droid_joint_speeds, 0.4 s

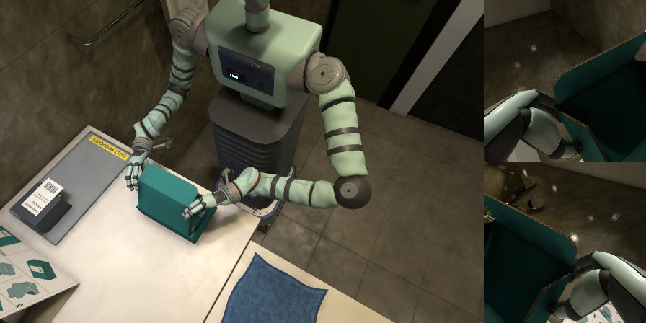R joints 8 18 -9 116 49 -23 -7, 515 -137 977, 70 47 -53, 53 14 84, 40, tips 11 17 104, 18 68 106, 4 72 105. L joints 63 52 -89 116 -27 -73 146, 513 53 975, 72 -45 -53, -54 13 -83, 38, tips 11 -17 104, 17 -67 105, 4 -69 105. Torso joints 270. Base. Camera 660 331 1757, -41 -26 -87, -50 86 -2

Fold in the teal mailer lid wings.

[-0.05, 0.57, -0.34, -0.01, 0.27, 0.51, -0.17, 0.38, -0.001, -0.041, 0.004, 0.000, 0.023, 0.000, 0.000, 0.014, 0.003, -0.06, 0.07, -0.14, 0.03, -0.35, 0.16, 0.12, 0.37, -0.001, 0.037, 0.002, 0.003, -0.027, 0.000, 0.000, -0.015, 0.000, 0.000, 0.000, 0.000, 0.000]
